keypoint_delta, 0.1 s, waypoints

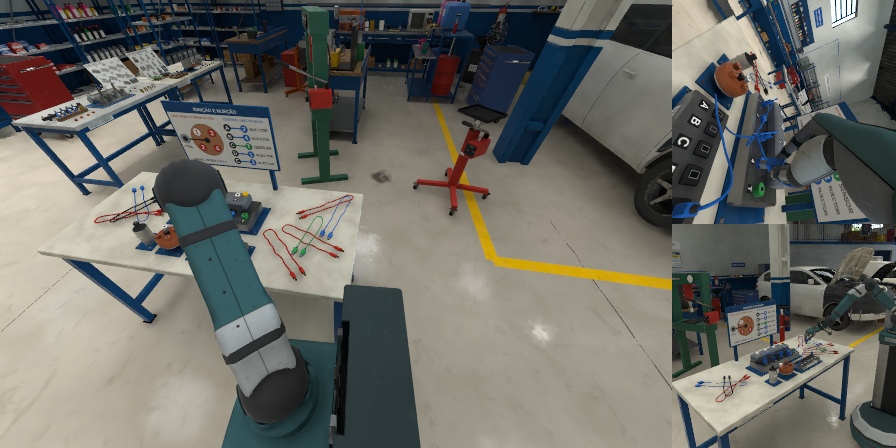R -448 639 679, 5 87 49, -80 -26 55, 1, tips 13 36 125, 16 58 126, 7 45 62. Base. Head -85 45. Camera 1628, 0 71 71, 100 0 0

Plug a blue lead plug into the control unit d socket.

R499500501496500501504502496t503517495i503482493m500499501 B471500500 E499500
